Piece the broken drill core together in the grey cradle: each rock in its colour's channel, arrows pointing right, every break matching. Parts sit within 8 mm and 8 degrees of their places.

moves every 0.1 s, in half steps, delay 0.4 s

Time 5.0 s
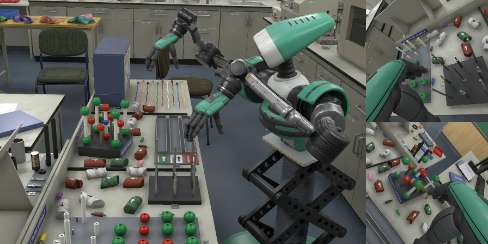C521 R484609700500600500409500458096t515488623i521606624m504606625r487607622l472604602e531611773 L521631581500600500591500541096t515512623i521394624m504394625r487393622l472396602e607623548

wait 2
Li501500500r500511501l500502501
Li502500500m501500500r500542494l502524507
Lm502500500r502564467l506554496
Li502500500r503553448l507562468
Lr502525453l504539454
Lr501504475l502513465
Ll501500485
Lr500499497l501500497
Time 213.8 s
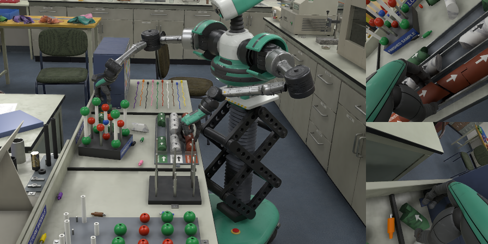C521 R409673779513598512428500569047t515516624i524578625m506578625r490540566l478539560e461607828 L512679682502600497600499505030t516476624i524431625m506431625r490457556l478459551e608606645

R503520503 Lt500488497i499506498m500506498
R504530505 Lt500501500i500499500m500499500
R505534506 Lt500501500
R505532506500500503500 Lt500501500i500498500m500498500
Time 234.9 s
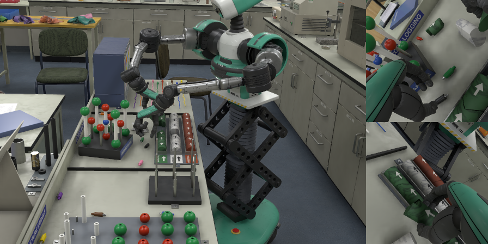C521 R472669724500600500595500532031t514526624i523571625m506572625r490543556l478542551e462600789 L468673678497600492594500467027t515474624i523432626m506432625r490460566l479461560e570603647

hold
R500500500
R500502500 L500500500
R498510501500500497500 L500510500
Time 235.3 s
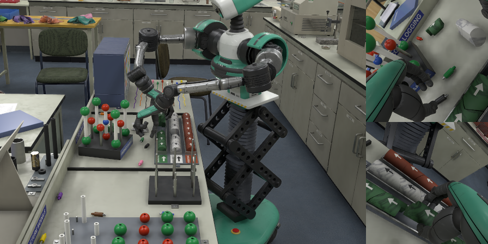C521 R480670721500600500600500505031t515526624i524571625m506572625r490543556l478542551e460600795 L468673678497600492594500467027t515474624i523432626m506432625r490460566l479461560e570603647

R497518503499502496500 L500520500
R497522503 L499530498
R498522501 L499534498
R501522502 L500534497e491508502
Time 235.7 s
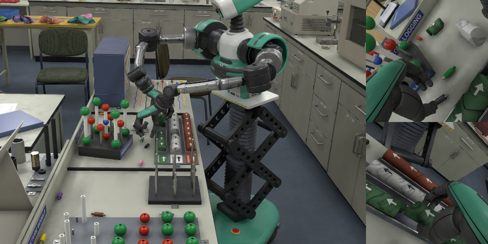C521 R480670721500600499600500505031t515526624i524571625m506572625r490543556l478542551e460600795 L468673678497600492594500467027t515474624i523432626m506432625r490460566l479461560e570603647

R504522502 L502528499t500497500i500505499m500503500
R504520505 L499518498t500495500i500507499m500505500
R502516506t502513497i499494499m500494498 L502512499t500495500i500506500
R502514509t501505499i500498499m500498499 L503506497t500495500i500504500m500505500
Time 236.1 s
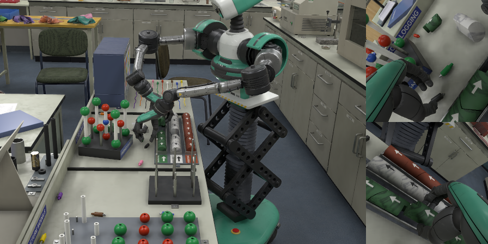C521 R479674721502600499600498504031t515526624i524571625m506572625r490543556l478542551e460603795 L468678678497600492594500467027t515474624i523432626m506432625r490460566l479461560e569606648

R501508507t500499500i500501500m500501500 L506502498t500496500i500504500m500505500
Ri500501500m500501500 Lt500496500i500505500m500505500
R500502503t500498500i500502500m500502500 Lt500496500m500505500
R500500500502500499500t500498500i500502500m500502500 Lt500498500i500501500m500501500
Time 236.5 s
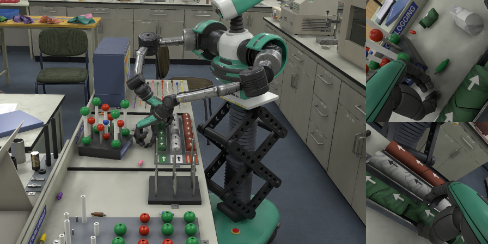C521 R480679722502600499600498504031t515526624i524571625m506572625r490543556l478542551e460605795 L468683678497600492594500467018t515470624i523438625m506436625r490460566l479461560e568607648

R500500500t500497500i500502500m500503500 L500502500499500498500t501489497i499505498m500505498r500500499l500500499
Ri500501500 Lt502479492i498510496m500509495r500500497l501500497
Rm500503500 Lt503476490i498512495m499511494
R501498502 Lt502479492i498511496m499510495r500500497
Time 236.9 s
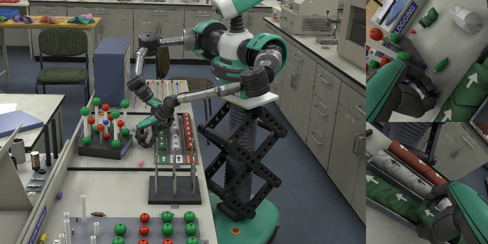C521 R480680723502600499600498504035t515524624i524573625m506573625r490543556l478542551e460606796 L468683677497600492595501467011t515467624i524441626m506441626r490460566l479461560e569607648

R500486500m500503500 L502498499t502479492i498512496m499511495r500500497l501500497
R500472500t500497500i500502500m500506501r500500501l500500501 L502494499500502500500
R500458500t500494500i500504500m500506500r500499502l500498504 L500494500498510501500t502480492r500500497
R498452501500496500500t500494500i500504500m500502500r500498506l500499503 L500494500498524501500t502481493i498511496m500509496r500500497l500500498
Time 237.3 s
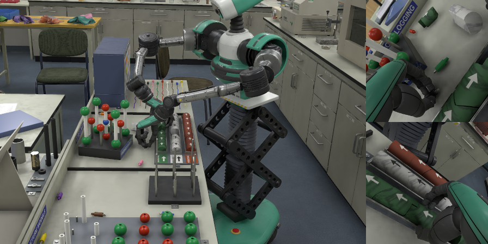C521 R480680723503600500600497504039t515521624i524575625m506575625r490543556l478542551e460606795 L468683677497600492595500467007t515464624i523442625m506443625r490460564l479461558e568607648

R486458499500480500500r500499504l501498505 L499496498500540500500t502482493i499510496m500508496l500500498
R473470496503462500500l500500503 L499498496502552499500t502484494i499509496r500499497l500500498
R461480494504442502500r500498503l500500503 L499500496500564500500t501485495i499508497m500507497l500499498
R451482492505430503500i500501500r500498504l500500502 L499500496500572500500
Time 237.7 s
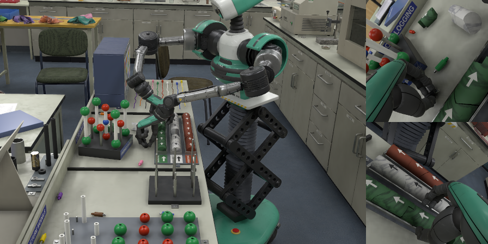C521 R480675723503600500600497504045t515519624i524577625m506580625r490543557l478541552e460604796 L468683677497600492594500465006t515464624i523443626m506443625r490460561l480461555e569607648

R448484492504422505500 L499500496501576502500m499506497r499499499
R447488493504420505500r500500502l501500501 L497498497501576502500t502485495l500499499
R448494494504420505500r500501501l501500501 L497498497500574500500t502486495i498507497r499499499e442512534
R448496494505422506500r500501501 L499500498500568500500r500499499
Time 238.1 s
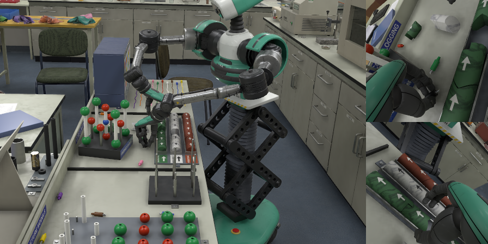C521 R475669723502600501596498528050t514515624i524579625m506580625r490541562l478540557e461601790 L468682677495600493576499435007t515465624i524443625m506443625r491459558l479461552e567610649

R448498494504420507500 L500502497500558500500l500499500
R447498493501420507500l500499501e518476474 L500504497500544500500t501489496i499506498m500505498
R448500494501420507500 L499504498498528501500t500496499i500502499m500502499
R448500494501420507500 L500504500497514500500t500501500i500499500m500499500l500501500
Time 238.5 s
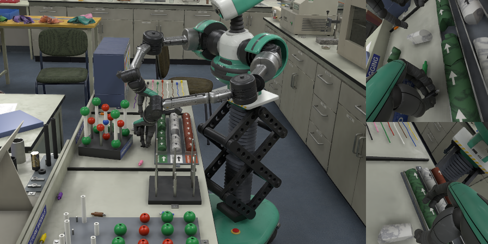C521 R464666721499600504567498574051t515515624i524580625m506580625r490540565l479540558e467600776 L468682676491600498533501406007t515465624i524443625m506443625r490458557l478459551e558616654

R446504496498420507500 Lt500501500m500498500
R446504496498420507500 Lt500501500i500498500m500498500
R445506497498420507500 L500500500500500500500t500502500i500498500m500497500
R446506496497420505500 Lt500505500i500493500m500494500r500501502l501500501
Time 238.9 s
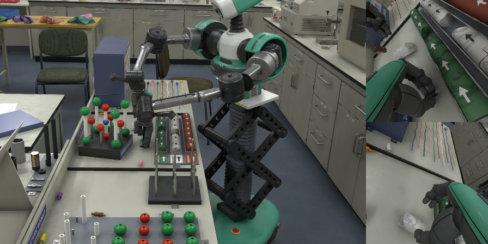C521 R454666720494600503525499597051t515515624i524580625m506580625r490540566l479539559e471596770 L467683675491600501503501400007t515465624i524443625m506443625r490458556l478458551e549617661

R446510496495422504500 L500492500t500508500i500489500m500492500l501502503
R448512497495422504500 L503482500t500506500i500489500r500502506l501501505
R451514497495426504500 L503466500i500495500
R453518498495432504500 L506458500500498500500i500500501l500500502
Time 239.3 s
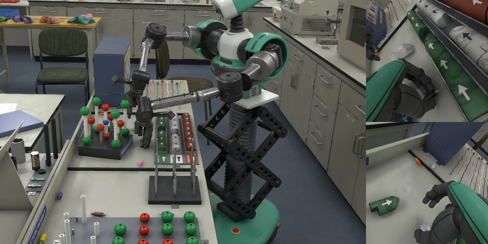C521 R442667719489599496463499593051t515515624i524580625m506580625r490540566l479539560e468591774 L467683675491600500499500400012t515468624i524441625m506441625r490458556l478459551e548617661

R463520497496446501500 L508456501500490500500i500502500r500500502l500500502
R473518499496460501500 L511462501500484500500i500502500r500500502e529478473
R486512499497478500500 L507476499500486500500r500500502
L503490500r500500502l501500502
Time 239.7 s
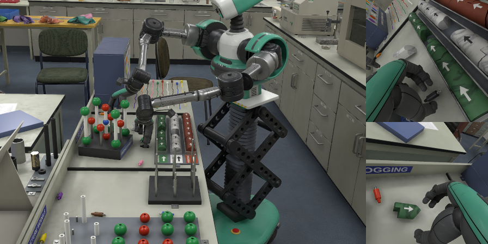C521 R431669718491599488420500560051t515515624i524580625m506580625r490540566l479539560e464587785 L468680676491600500499500400028t515474624i524430625m506433625r490460561l479461555e549616660

Lr500500502
Lr500500502
R500502500 Ll500500501
R500510500
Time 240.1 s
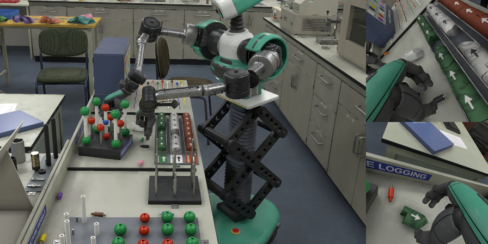C521 R426673718494599484406500534051t515515624i524580625m506580625r490540566l479539560e462588792 L469673675491600499506500400027t515475624i524432625m506433625r490460563l478461557e554612656

R499520496
R498530494498500501500
R499534493t500503500i500497500m500498500
R499534496t500508500i500492500m500492500
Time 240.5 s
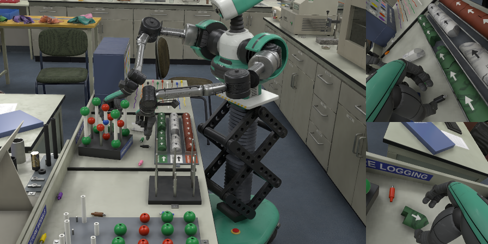C521 R425673718495599484406501533051t515515624i524580625m506580625r490540566l479539560e462588792 L469673676491600499508500400027t515475624i524432625m506433625r490460566l479461559e554612656

R499528496t501501500i500499500m500498500
R500520497t501509499i499497500m500497500r500500499l500500499e499522496
R500512497t501500500i500499500m500499500r499500500l500501500e498520501
Rt500503500i500496500m500496500r499500500l501500500e498514501
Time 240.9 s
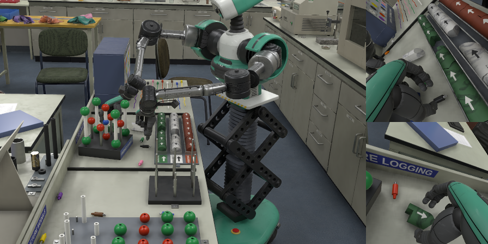C521 R425679717495598483406500533050t515515624i524579625m506580625r490540566l479539560e462591790 L469673676491600499508500400027t515475624i524432625m506433625r490460566l479461559e554612656

Rt500502500i500496500m500496500r500500501
Rt500503500i500496500m500496500
Ri500496500m500496500
Rt500510498i499496499m500496499r500500498l500500499 L503496497500498500500t500503500i500497500m500496500
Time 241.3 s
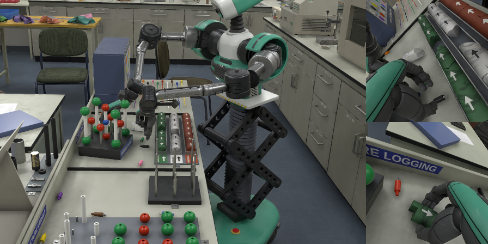C521 R425683716494598483406500533038t515522624i524575625m506575625r490540566l479539559e462595789 L469673676491600499508500400027t515475624i524432625m506433625r490460566l479461559e554612656

R500488503t502522494i499491498m500491497r500500497l500500497 L514478486502488499500t500508500i500491500m500491500
R502474506t503530490i498487496m499488495 L529462470502474496500t500513500i500486500m500486500
R504456507t503527491r500500497l501500497 L549458450500456494500t501514500i500486500m500486500
R509446508t502527491i498485496m499486495r500500497l501501497 L568466435502442493500
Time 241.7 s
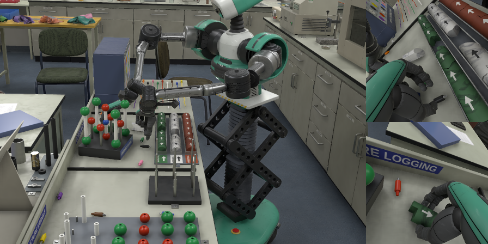C521 R425683716494598483406500533034t515522624i524571625m506571625r490540566l479539560e462596789 L469673676491600499508500400027t515475624i524432625m506433625r490460566l479461559e554612656

R525448502500496500500t502526492i499486497m500487496 L574480429504438492500e609480462
R549456495500490500500t502524493i499487497m500488496r500500497l500500498 L569494433505442493500e599482474
R577464489500484500500t502522494i499488498m500489497r500500497l500500498 L554504446503452495500
R599468487500480500500t502520495i499490498m500490497l500500498 L540506461505466496500
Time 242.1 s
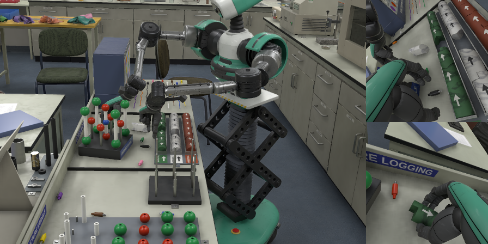C521 R425678717494598483406500533031t515525623i523571625m506570625r490540563l479539556e461593791 L476666668494600498530500405056t515488624i524418625m506418625r490460566l479461559e563609650

R612476486502478499500t501517496i499491498m500492498r500501498l500501498 L522504479503482497500
R616482485502478499500t501514497i499492498m500493498r500501498
R618490484502476499500t501512497i499494498m499494498l500501499
R615496484500476500500t501511498i500494499r499501499l500501499
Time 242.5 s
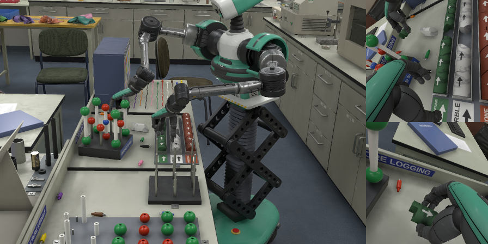C521 R437669715495598482403500526031t515525624i524570625m506570625r490540559l479540553e462587794 L489665655499600499563500423061t515491624i524415625m506415625r490460566l479461559e583606644

R608504485500478500500i500495499m499495498
R599510487500480500500t501514497i499493499m500493498r499501499l500501499e513500460
R579518491502484499500t501516496r500502499e513502463
R554520493500490497500t501515496
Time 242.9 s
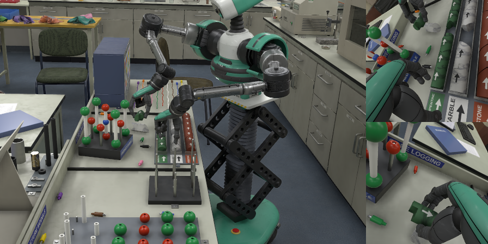C521 R458666713498598483401500512032t515524624i523570625m507570625r490541557l479541552e463583792 L491665653500600501567500426061t515491624i524415625m506415625r490460566l479461559e587606644

R529514497500494497500
R510506499
hold
hold
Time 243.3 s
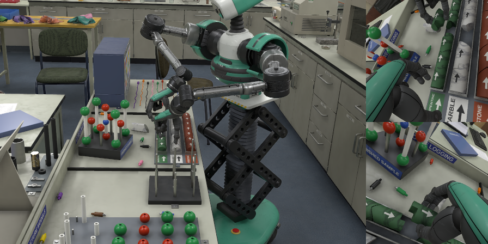C521 R479669709500599483400500497032t515524624i523571625m506570625r490542556l478542551e465583784 L491665653500600500567500426061t515491624i524415625m506415625r490460566l479461559e587606644

hold
R500500503507500502500t501518496i500491498m500491497
R498502504514500504500t503527491i499486496m499487495l500500501
R498504501512500505500t503529490i499485496m499486495
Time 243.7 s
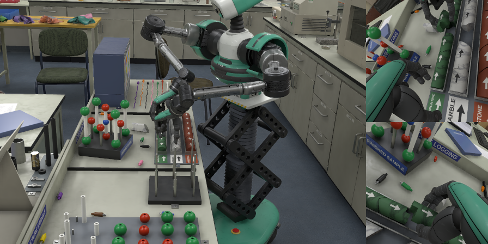C521 R481670709501599483400501495032t515524624i523571625m506570625r490543556l478542551e466584782 L491665653500600500567500426061t515491624i524415625m506415625r490460566l479461559e587606644

R500506500508500504500t503530489i498483495m499484494
R500508500513500502500l501500500e502514487
R500510500517500501500e501528486
R502514499514500501500e501528486
R500514497
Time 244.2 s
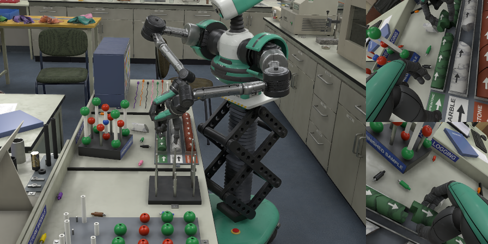C521 R481671710499599489400499495031t515525624i524570625m506570625r490543556l478542551e467584779 L491665653500600500567500426061t515491624i524415625m506415625r490460566l479461559e587606644

R502510493
R501502489 L501498502
R501500492494500500500
R500502497486502499500
